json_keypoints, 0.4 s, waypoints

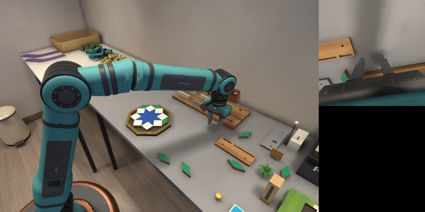R 825 13 51, -1 0 -100, -40 92 1, 39. Base. Camera 387 -508 637, 25 77 -59, 94 -35 -5
{"arm": {"points": [825.5, 12.9, 170.6, 836.6, -13.6, 50.4, 812.8, 40.5, 50.8]}, "base": [0.0, 0.0, 0.000]}

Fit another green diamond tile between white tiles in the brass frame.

{"arm": {"points": [940.1, -67.6, 161.9, 952.2, -93.9, 41.7, 927.2, -40.4, 42.0]}, "base": [0.1, -0.1, 0.000]}
